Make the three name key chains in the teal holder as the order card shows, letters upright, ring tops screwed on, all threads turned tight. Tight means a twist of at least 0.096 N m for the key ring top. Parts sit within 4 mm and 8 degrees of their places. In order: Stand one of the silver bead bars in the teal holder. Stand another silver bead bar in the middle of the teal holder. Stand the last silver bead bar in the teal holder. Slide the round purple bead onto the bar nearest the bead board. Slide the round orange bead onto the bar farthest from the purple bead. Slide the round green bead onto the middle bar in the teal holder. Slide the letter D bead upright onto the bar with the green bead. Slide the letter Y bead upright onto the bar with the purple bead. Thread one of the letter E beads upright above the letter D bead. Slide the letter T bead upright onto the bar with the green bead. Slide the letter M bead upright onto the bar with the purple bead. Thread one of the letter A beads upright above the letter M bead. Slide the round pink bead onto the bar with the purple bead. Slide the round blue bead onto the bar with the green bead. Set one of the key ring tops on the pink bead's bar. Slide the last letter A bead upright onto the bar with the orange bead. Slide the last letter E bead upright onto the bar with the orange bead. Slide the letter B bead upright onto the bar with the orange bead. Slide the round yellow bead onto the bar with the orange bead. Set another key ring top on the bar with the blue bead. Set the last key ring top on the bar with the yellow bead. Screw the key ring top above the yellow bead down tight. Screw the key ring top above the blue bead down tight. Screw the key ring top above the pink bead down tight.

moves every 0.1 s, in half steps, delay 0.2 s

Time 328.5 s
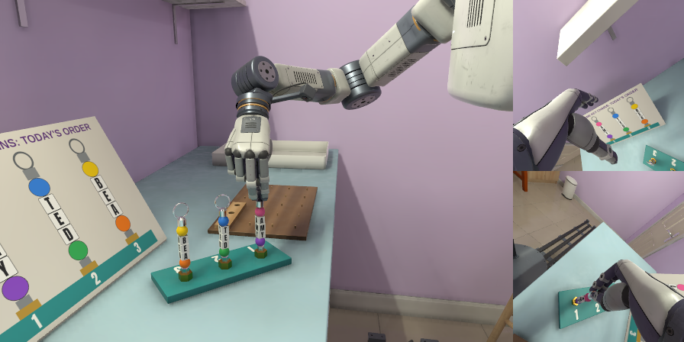C515 R500558422501600500479501402000t514544623i524550625m505552625r490540559l479539554e562515499 L445469412500600500598500479096t515512623i521394624m504394625r487393622l472396602e485452331

R500500500501612502500r499501499l500501499
R498500501502612499500
R500500500502612499500
R500498500503614501500t504517493r500502499l500501499
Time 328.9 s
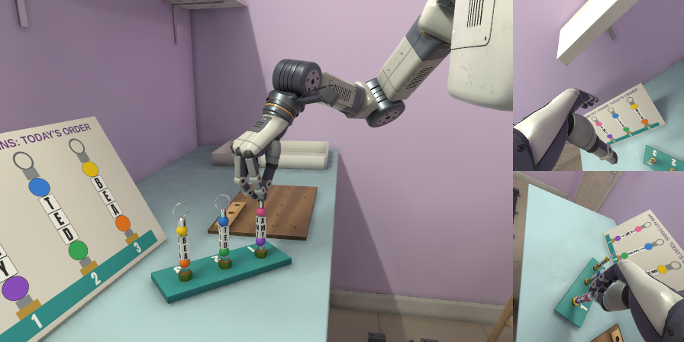C515 R500558421501600499415500448000t514544623i526549625m505552625r490541557l479540552e574527494 L445469412500600500598500479096t515512623i521394624m504394625r487393622l472396602e485452331

R500498500504606501500
R501498497504596499500t503516494m500491496
R503498497502562499500t501507497i498496498m500496498r500499500
R503500497502522499500t500499500i500501500m500501500l500499501
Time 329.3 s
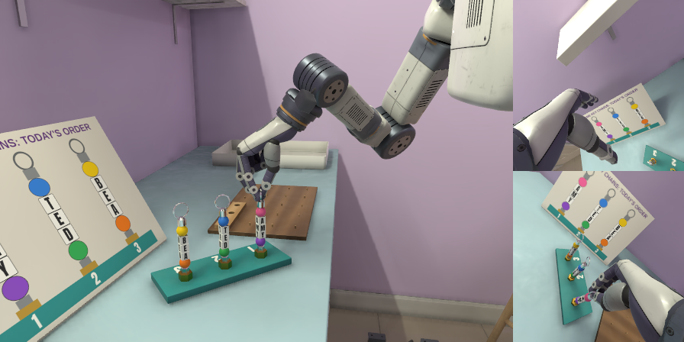C515 R499557422500600499403500526000t515544623i526549625m505552625r490543556l478542551e572542475 L445469412500600500598500479096t515512623i521394624m504394625r487393622l472396602e485452331

R502500499501494497500t500498500i500503500m500503500
R501500502501480497500t500496500i501505500m500505500
R500500500500460500500t500486500i501515500m500513500r500500503l501499502
R500500500500438500500t501482501i501518501m500515500r500499504l501499504
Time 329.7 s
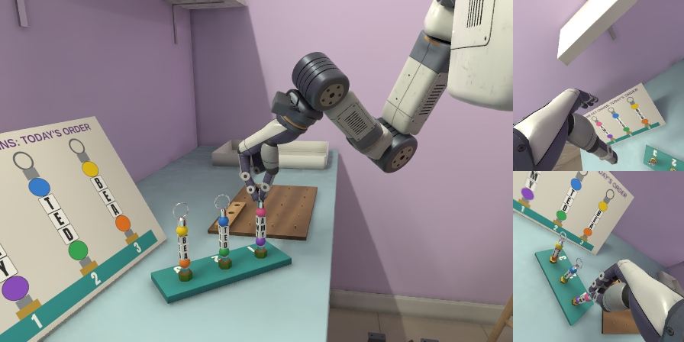C515 R500557421500600500412500548000t514542624i526550625m505554625r490542556l478541552e570546466 L445469412500600500598500479096t515512623i521394624m504394625r487393622l472396602e485452331

R500500500500418500500i498515500m501512500r500499507l501499503e520452591
R500500500498404501500i498508500l501498503
R501500502497394499500i498503500r500500504l501498503
R501498502497390499500r500500502
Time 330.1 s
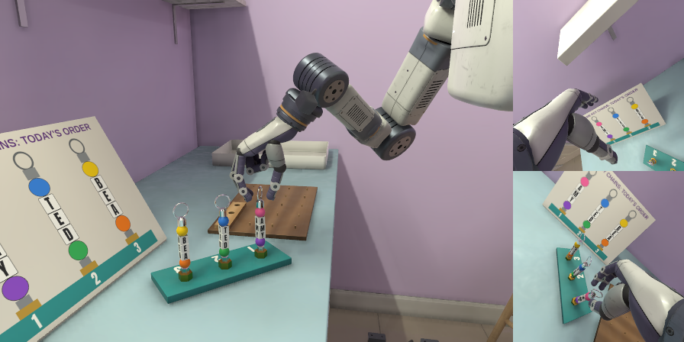C515 R499558421501600501400500508028t515525624i526568625m505569625r490541561l478540555e573540479 L445469412500600500598500479096t515512623i521394624m504394625r487393622l472396602e485452331

R498498501497390499500r500500502
R498498501496392499500l500501501
R498498501496392499500
R498500501496390501500t500502500i499499500m500499500l500501501e442480493
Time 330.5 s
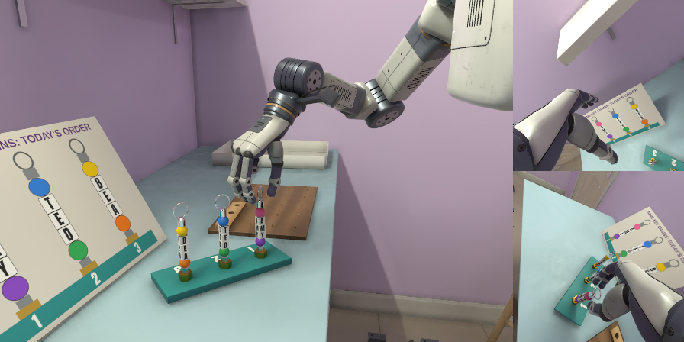C515 R500558422501600502425502434033t515523625i524571625m506571625r490540565l479538558e572524496 L445469412500600500598500479096t515512623i521394624m504394625r487393622l472396602e485452331

R499500498498388501500t500506500i499495500m500490500
R499500498497388499500m500495500l500500501
R499498498497388499500t500505500i500495500m500495500
R499498498499392498500t500505500i500496500m500497500
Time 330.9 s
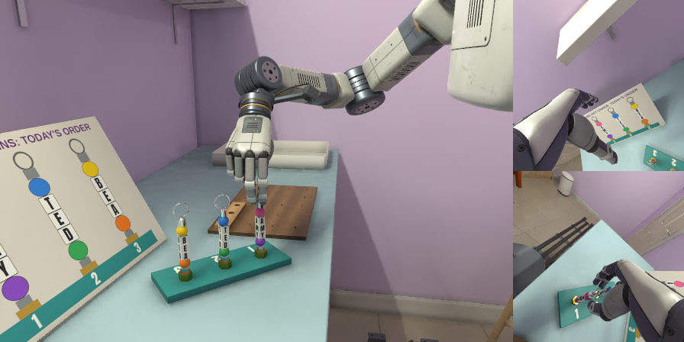C515 R500558422500600501495501400029t515525625i523569625m506568625r490540566l479539559e560518496 L445469412500600500598500479096t515512623i521394624m504394625r487393622l472396602e485452331

R499498498499408498500i500496500
R500498500499426498500t500504499i500498500
R500500500500446500500t500509497i500495499m500495498r500500498l500501498e459482474
R502500499502464499500t500504500i500495500m500495500r500500501l501500500e469474490
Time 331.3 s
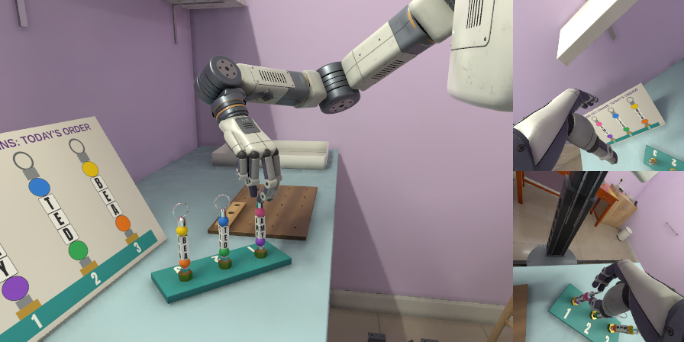C515 R499557421500600500560500420018t515531625i523564625m506563625r490540566l479539560e543516487 L445469412500600500598500479096t515512623i521394624m504394625r487393622l472396602e485452331

R500500500502482499500r500500501l500500501
Ri500497500m500497501r500500501
R500500500t500503500i500495500m500495500
R500500500500502500500t500504500m500495500
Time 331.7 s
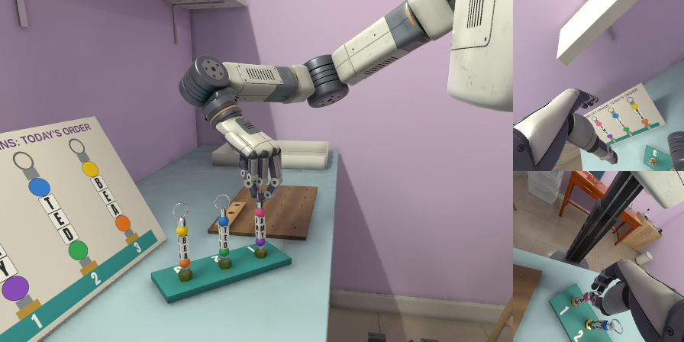C515 R500557422500600500585500447006t515537624i523558625m506557625r490540566l479539559e537512484 L445469412500600500598500479096t515512623i521394624m504394625r487393622l472396602e485452331

R500500500500524500500t500504500i500496500m500495500
R500500500500558500500t500504500i500496500
R501500502500586500500t500505498i500498499m500497498r500500499l501500499
R501502502500602500500t502513495i499495498m499493496r500500497l501500497
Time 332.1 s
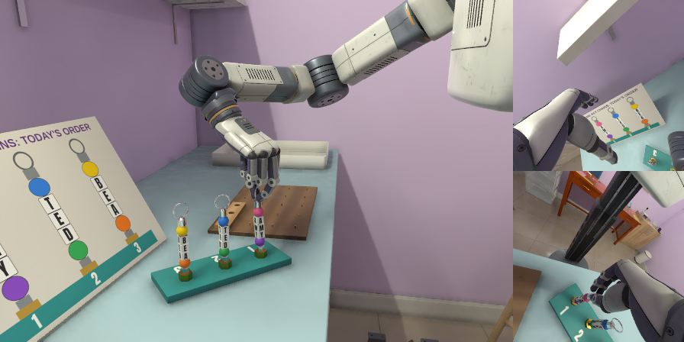C515 R499557421501600500581500441000t515539624i523553625m506553626r490540566l478539560e538512484 L445469412500600500598500479096t515512623i521394624m504394625r487393622l472396602e485452331

R501502502500610500500t503519492i498492496m499490494
R501500502501612502500r500500497l501500497
R500498500501610502500t502516493m499490495r500500497l501500497
R502498499501608502500r500500497e576518521
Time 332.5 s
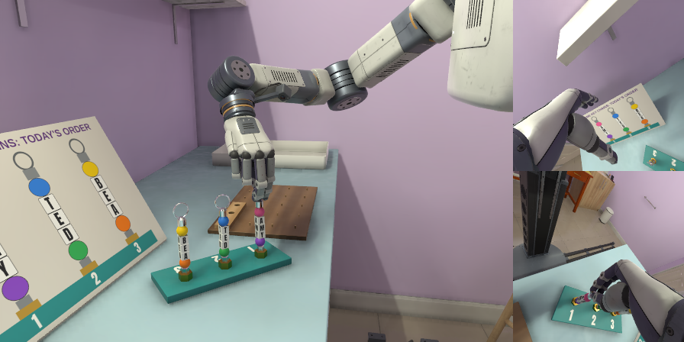C515 R499558422501600500523500403000t515543623i523551625m506551625r490540564l479539558e553515494 L445469412500600500598500479096t515512623i521394624m504394625r487393622l472396602e485452331

R502498499499608503500r500500497l500500498e574548492
R502498499501608502500r500500497l500500498e563560473
R500498500500608500500l500500498
R498498501501610502500r500501498l500501498
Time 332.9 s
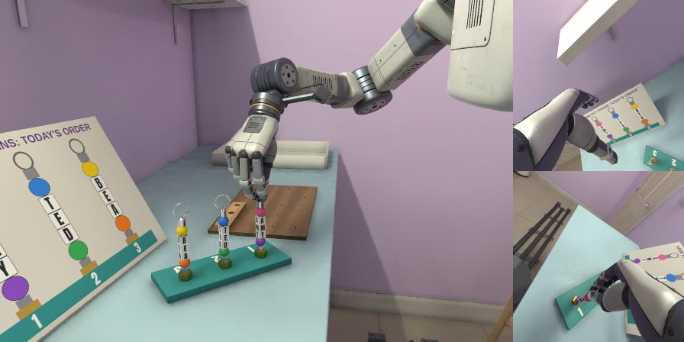C515 R500558422501600500446501416000t515544623i524551625m505551625r490540560l479539555e569520499 L445469412500600500598500479096t515512623i521394624m504394625r487393622l472396602e485452331

R499498498503614501500
R499498498503614501500r500501498
R499498498502608499500r499501499l500501499
R502498499502600499500r499501499
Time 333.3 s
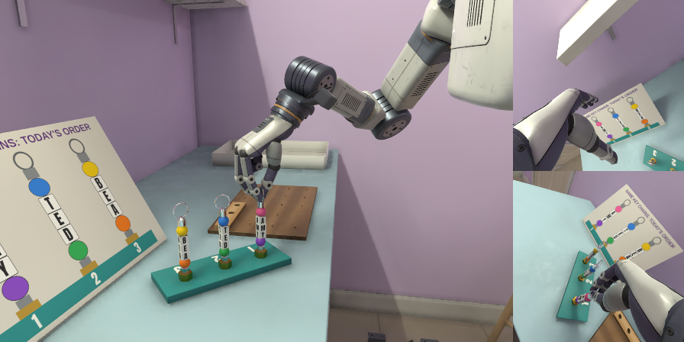C515 R500558422501600499402501481000t515544623i524551625m505551625r490541558l479540552e575534487 L445469412500600500598500479096t515512623i521394624m504394625r487393622l472396602e485452331

R502498499504574499500t501509497i499496498m500495497
R501498497t500501500i500499500m500499500r501500500l500499501
R502500499502500499500t500498500i500502500m500502500
R500500500500484500500t500497500i500504500m500504500
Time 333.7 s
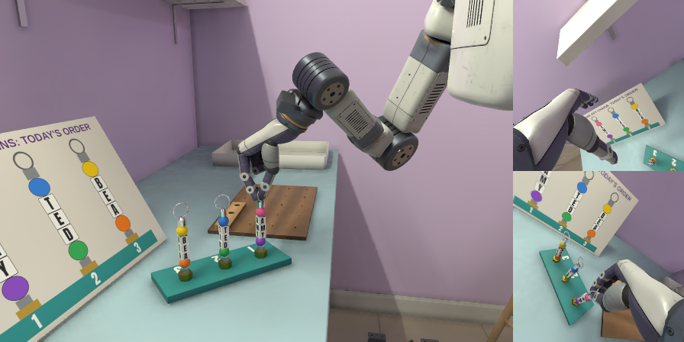C515 R499558422500600499412501548000t515543623i524551625m505551625r490542557l478541551e571546466 L445469412500600500598500479096t515512623i521394624m504394625r487393622l472396602e485452331

R501500502500468500500t500490500i501510500m500511500r500499502l501500502
R500498500500444500500t500480500i500516500m500518500r499500504e512474564
R500500500500422500500t500485501i500514501r499499503l501499505
R500500500500408500500t500491501i499509501m501508501r500499506l500499504
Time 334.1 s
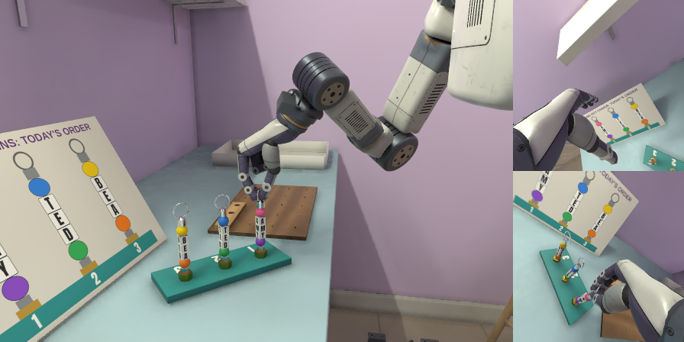C515 R500558421500600500408500540002t515539623i524556625m505556625r491541557l478540553e571545469 L445469412500600500598500479096t515512623i521394624m504394625r487393622l472396602e485452331

R501500502497398499500m501502500l500500503
R501500502497390499500t500499500r500500504l500500502
R498498501498390501500i500501500l500500502
R498498501496392501500
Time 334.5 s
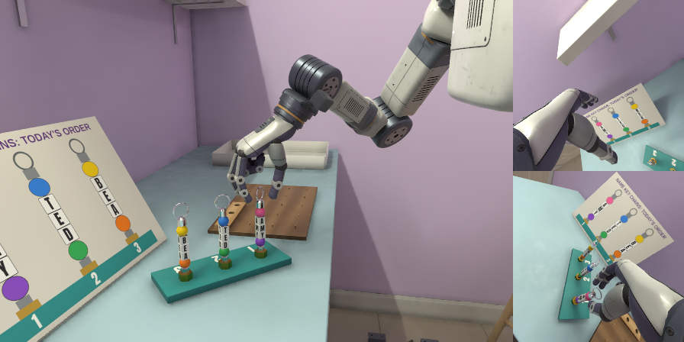C515 R500558421501600501403501475032t515523624i523570626m506570626r491540564l479539557e574534488 L445469412500600500598500479096t515512623i521394624m504394625r487393622l472396602e485452331

R498500501496394499500r500500501
R498500501497392499500
R499498498497388499500t500504500i500494499m500496500
R499498498497386499500
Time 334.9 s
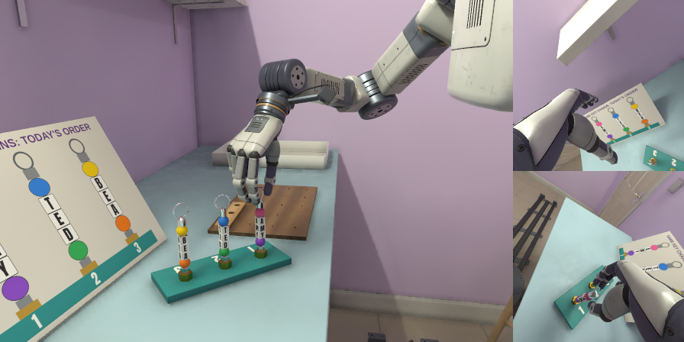C515 R500558422500600501442501418032t515523624i523571626m506570625r490540566l479539559e568520499 L445469412500600500598500479096t515512623i521394624m504394625r487393622l472396602e485452331

R499500498497388499500t500504500i500495500m500496500
R499500498499392498500t500504500i500497500m500496500
R499500498499402498500i500496500m500496500
R500500500499420498500t500504500i500497500m500496500
